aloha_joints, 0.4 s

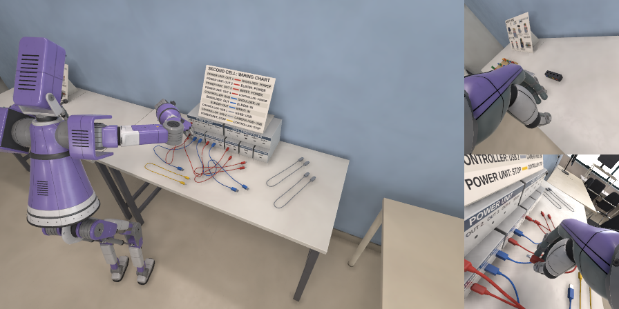R joints 77 62 -67 98 45 -112 141, 449 -438 128, 10 -6 -99, -34 -94 3, 8, tips 15 36 124, 24 59 125, 6 59 125, -10 43 56. L joints 58 65 -39 126 36 -94 85, 467 310 193, 8 -6 -100, -78 -63 -2, 25, tips 15 -27 124, 24 -67 125, 7 -67 125, -10 -40 66. Torso joints 469. Base. Camera -710 -857 1113, 71 10 -69, 11 -99 -3
[1.018, 1.140, -0.687, 2.207, 0.627, -1.645, 1.491, 0.26, 0.015, -0.027, 0.124, 0.024, -0.067, 0.125, 0.007, -0.067, 0.125, -0.010, -0.040, 0.066, 1.350, 1.088, -1.165, 1.711, 0.793, -1.953, 2.461, 0.08, 0.015, 0.036, 0.124, 0.024, 0.059, 0.125, 0.006, 0.059, 0.125, -0.010, 0.043, 0.056, 0.469, 0.000, 0.000, 0.000]

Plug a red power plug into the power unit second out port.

[1.018, 1.141, -0.687, 2.209, 0.627, -1.645, 1.492, 0.27, 0.015, -0.027, 0.124, 0.023, -0.068, 0.125, 0.006, -0.067, 0.125, -0.010, -0.040, 0.066, 1.395, 0.997, -1.163, 1.560, 0.753, -1.941, 2.384, 0.00, 0.018, 0.056, 0.116, 0.022, 0.049, 0.121, 0.006, 0.049, 0.120, -0.010, 0.043, 0.055, 0.469, 0.000, 0.000, 0.000]
